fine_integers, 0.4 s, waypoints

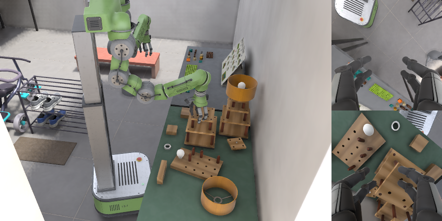R 469 -268 228, 0 0 -100, -23 97 1, 63, tips 18 -45 147, 18 34 147, -18 34 147, -18 -33 147. L 266 541 265, 0 0 -100, -37 93 0, 69, tips 18 43 147, 18 -43 147, -18 -43 146, -18 43 147. Base. Camera 48 -1525 1228, 15 79 -59, 98 -18 1
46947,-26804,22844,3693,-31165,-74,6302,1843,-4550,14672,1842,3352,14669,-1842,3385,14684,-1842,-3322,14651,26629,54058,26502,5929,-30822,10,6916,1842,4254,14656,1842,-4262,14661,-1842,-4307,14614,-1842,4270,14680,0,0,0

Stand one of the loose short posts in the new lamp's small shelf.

45043,-30510,21842,8480,-30205,-96,3539,1843,-2693,14674,1842,2251,14671,-1842,2170,14687,-1842,-2223,14652,26643,54073,26496,5929,-30824,2,6977,1842,4258,14654,1842,-4303,14588,-1842,-4313,14607,-1842,4207,14605,4,-4,4
